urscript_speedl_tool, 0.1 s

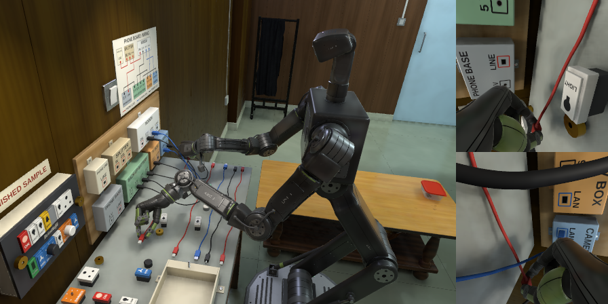R -155 752 1365, 5 68 74, -100 1 5, 3, tips 15 33 125, 16 56 126, 7 45 63, -10 42 56, -22 41 51. L -245 752 830, -13 66 -74, 99 1 -16, 2, tips 15 -35 124, 16 -59 126, 6 -45 63, -10 -42 56, -22 -42 51. Base. Camera 794, 2 46 89, 100 -5 0

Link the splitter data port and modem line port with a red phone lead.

speedl(in_tool([-0.092, -0.022, -0.074, 0.00, 0.00, 0.00]), a=5) # right
rq_move(255) # right
set_thumb([0.000, 0.000, 0.000]) # right
set_index([0.000, 0.000, 0.000]) # right
set_middle([0.000, 0.000, 0.000]) # right
set_ring([0.000, 0.000, 0.000]) # right
set_little([0.000, 0.000, 0.000]) # right
speedl(in_tool([-0.093, 0.021, -0.097, 0.03, 0.00, 0.03]), a=5) # left
rq_move(255) # left
set_thumb([0.000, 0.000, 0.000]) # left
set_index([0.000, 0.000, 0.000]) # left
set_middle([0.000, 0.000, 0.000]) # left
set_ring([0.000, 0.000, 0.000]) # left
set_little([0.000, 0.000, 0.000]) # left
set_base([0.000, 0.000, 0.00])
